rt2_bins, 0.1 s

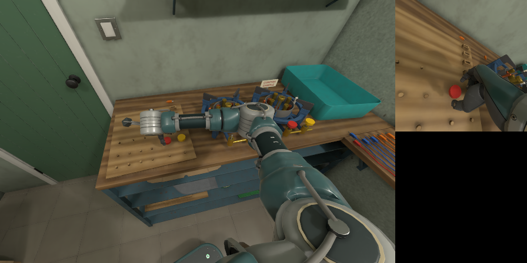R 577 -116 56, 0 0 -100, 81 -58 0, 35, tips 15 12 125, 15 81 125, 6 43 75, -10 40 66, -21 39 60. Base. Head -28 48. Camera 124 -40 582, 59 -31 -75, -47 -88 0

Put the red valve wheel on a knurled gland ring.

0 128 128 123 128 128 128 182 128 128 128 128 128 128 128 128 128 128 128 128 128 128 128 128 128 128 128 128
